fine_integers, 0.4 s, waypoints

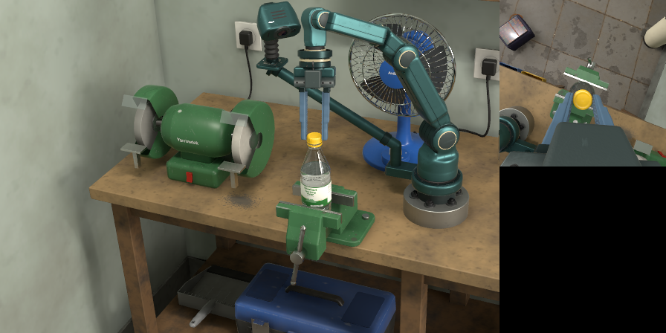R 226 -200 1083, 30 9 -95, 28 -96 0, 30. Camera 1614 407 1888, -76 -42 -50, -45 89 -7
22611,-20017,108270,-30307,-4322,-4784,3035

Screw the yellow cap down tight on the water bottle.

22639,-19931,108162,-31019,6567,-4889,2040
